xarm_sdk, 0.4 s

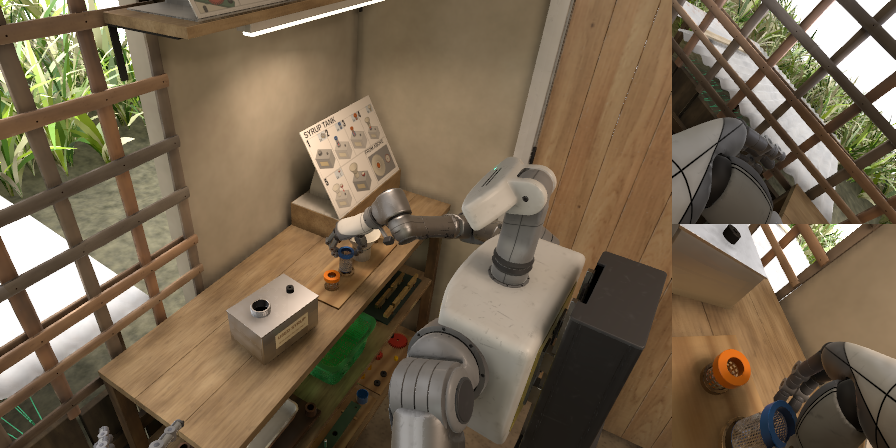R 551 -209 887, 21 -21 -95, 82 57 5, 41, tips 14 23 134, 26 80 135, 7 80 135, -11 44 68. L 448 516 986, 66 -72 -21, -70 -70 16, 104, tips 9 10 133, 25 -112 135, 7 -113 135, -11 -113 131. Base. Camera -96 691 1728, 51 -66 -56, -79 -61 1
right.set_servo_cartesian([551.2, -208.7, 886.7, 176.9, 17.1, 123.6])
right.set_gripper_position(332)
right.move_thumb(14.2, 23.4, 133.6)
right.move_index(25.6, 79.9, 135.4)
right.move_middle(6.7, 80.5, 134.8)
right.move_ring(-10.6, 43.8, 67.9)
left.set_servo_cartesian([447.9, 516.1, 986.4, 142.4, -74.5, -8.7])
left.set_gripper_position(850)
left.move_thumb(8.8, 9.9, 133.1)
left.move_index(24.9, -112.5, 134.8)
left.move_middle(6.5, -112.5, 135.3)
left.move_ring(-11.4, -113.2, 131.3)
base.move(0.0, 0.0, 0.0)

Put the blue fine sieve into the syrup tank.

right.set_servo_cartesian([558.4, -153.1, 952.3, 176.5, 17.2, 136.8])
right.set_gripper_position(211)
right.move_thumb(15.1, 36.6, 131.3)
right.move_index(24.5, 70.7, 133.3)
right.move_middle(6.6, 72.5, 133.1)
right.move_ring(-10.6, 44.8, 62.7)
left.set_servo_cartesian([447.6, 516.1, 986.5, 142.6, -74.5, -8.9])
base.move(0.1, 0.2, 0.0)
